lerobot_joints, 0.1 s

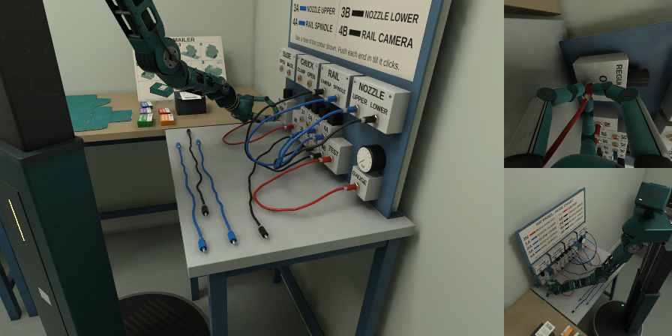R joints -2 20 48 -23 -24 86, 643 -99 63, 70 -67 -26, -29 -59 75, 13, tips 0 -15 152, 13 8 151, -13 7 152. Torso joints 828. Base. Camera -360 -697 444, 73 50 -46, 57 -82 2
{"j1.pos": -2.0, "j2.pos": 20.3, "j3.pos": 48.1, "j4.pos": -23.3, "j5.pos": -23.6, "j6.pos": 85.9, "grip.pos": 9, "thumb_x.pos": 0.0, "thumb_y.pos": -14.9, "thumb_z.pos": 151.6, "index_x.pos": 13.1, "index_y.pos": 7.6, "index_z.pos": 150.8, "middle_x.pos": -12.6, "middle_y.pos": 7.3, "middle_z.pos": 152.0, "t1.pos": 828.4, "forward.pos": 0.0, "left.pos": 0.0, "turn_left.pos": 0.0}

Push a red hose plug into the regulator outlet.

{"j1.pos": -5.0, "j2.pos": 14.7, "j3.pos": 59.7, "j4.pos": -22.8, "j5.pos": -30.2, "j6.pos": 86.4, "grip.pos": 20, "thumb_x.pos": 0.0, "thumb_y.pos": -23.1, "thumb_z.pos": 151.7, "index_x.pos": 20.3, "index_y.pos": 12.1, "index_z.pos": 151.8, "middle_x.pos": -19.8, "middle_y.pos": 11.9, "middle_z.pos": 152.1, "t1.pos": 828.4, "forward.pos": 0.0, "left.pos": 0.0, "turn_left.pos": 0.0}
